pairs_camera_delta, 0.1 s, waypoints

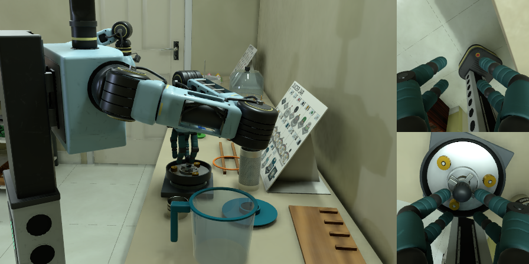R -45 72 1140, -7 95 29, 32 30 -90, 31, tips 19 -24 131, 19 23 131, -19 23 131, -19 -22 131. L -278 -156 1464, -2 95 30, 85 18 -50, 42, tips 18 29 131, 19 -29 131, -19 -29 131, -19 29 131. Base. Camera 521, 2 -95 -31

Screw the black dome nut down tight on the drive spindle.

R: position x=+7 y=+3 z=-8 rotation rx=+0.8 ry=-36.7 rz=-11.7 grip=+1 thumb thumb_x=+0 thumb_y=+0 thumb_z=+0 index index_x=+0 index_y=+1 index_z=+0 middle middle_x=+0 middle_y=+0 middle_z=+0 ring ring_x=+0 ring_y=+0 ring_z=+0 | L: position x=+0 y=+0 z=+0 rotation rx=-0.8 ry=+0.0 rz=+0.0 grip=+1 thumb thumb_x=+0 thumb_y=+0 thumb_z=+0 index index_x=+0 index_y=+0 index_z=+0 middle middle_x=+0 middle_y=-1 middle_z=+0 ring ring_x=+0 ring_y=+1 ring_z=+0 | base forward=+1 left=+0 turn_left=+0.0
